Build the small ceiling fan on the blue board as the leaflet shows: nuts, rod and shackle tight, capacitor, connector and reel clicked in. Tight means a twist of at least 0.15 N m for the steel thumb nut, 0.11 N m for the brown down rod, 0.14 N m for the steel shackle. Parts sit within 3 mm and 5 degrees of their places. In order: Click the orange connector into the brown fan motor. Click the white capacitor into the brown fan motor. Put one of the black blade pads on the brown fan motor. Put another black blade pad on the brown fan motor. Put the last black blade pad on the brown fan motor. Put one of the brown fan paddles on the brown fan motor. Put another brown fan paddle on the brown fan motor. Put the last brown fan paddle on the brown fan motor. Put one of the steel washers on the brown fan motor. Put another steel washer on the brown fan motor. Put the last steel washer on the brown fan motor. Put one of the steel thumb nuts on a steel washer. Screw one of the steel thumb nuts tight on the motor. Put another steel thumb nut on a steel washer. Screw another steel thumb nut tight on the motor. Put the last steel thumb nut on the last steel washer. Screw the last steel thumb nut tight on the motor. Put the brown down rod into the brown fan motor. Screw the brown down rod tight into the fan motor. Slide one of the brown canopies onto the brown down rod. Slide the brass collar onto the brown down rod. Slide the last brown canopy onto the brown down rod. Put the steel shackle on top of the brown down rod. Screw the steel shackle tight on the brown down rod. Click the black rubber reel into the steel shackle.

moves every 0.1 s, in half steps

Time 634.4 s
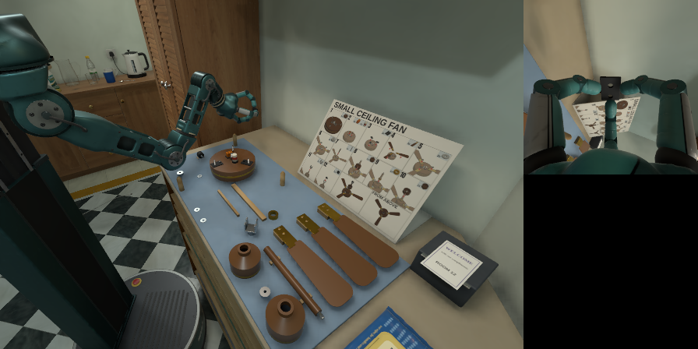C536 R494592487585534540545414476029t500475636i521512637m483510636e423606427

R467484555466432460500i493494495
R463488554466432460500i493494495
R459494552466432462500i493494495
R454500547466434462500i493494495
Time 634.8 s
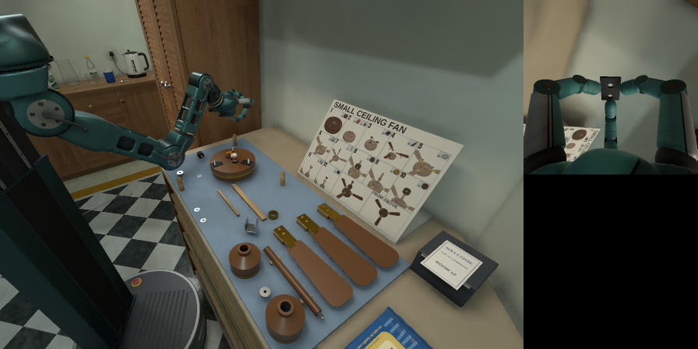C536 R485590499566526571520404517029t500475636i521512637m483510636e421607428

R452504543466434462500i493494495
R449510540466432462500t500506497i493494495
R448516534466432462500i493494495
R447522526464432463500i493494495m502499499
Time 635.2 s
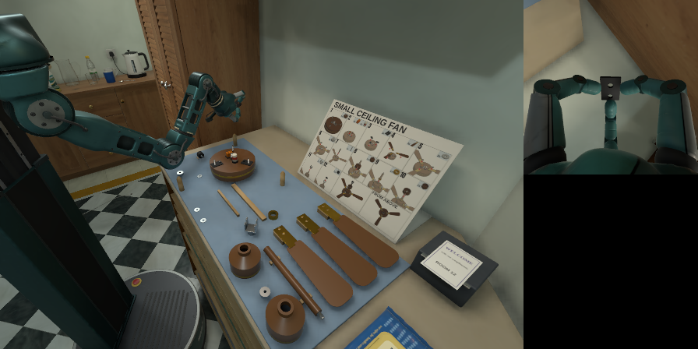C536 R475592507538531587484409539029t500475637i521512637m483510636e421606429

R448526517464432463500i493494495
R451528511464432463500i493494495
R456532502464434463500i493494495
R461536493464432463500i493494495
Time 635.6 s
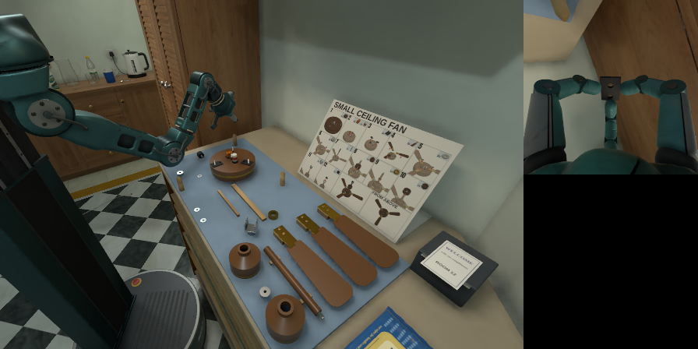C536 R462600509501552586436434540029t500475637i521512637m483510636e421605430

R464538487465432465500i493494495
R473538482464432463500i493494495
R480540475464432463500i493494495
R490542471462434463500i493494495
